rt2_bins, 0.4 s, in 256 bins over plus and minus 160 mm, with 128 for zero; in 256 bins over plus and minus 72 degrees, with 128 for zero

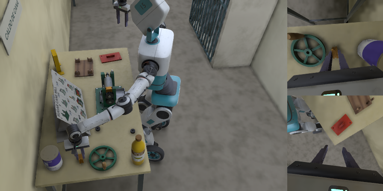R 360 -330 1085, 0 0 -100, 93 -36 0, 62. L 350 746 849, 0 0 -100, 91 42 0, 23. Base. Camera -110 1463 2251, 10 -67 -73, -98 -19 4

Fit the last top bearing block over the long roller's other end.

0 128 128 128 128 128 128 132 128 100 171 128 128 118 219 128 128 128
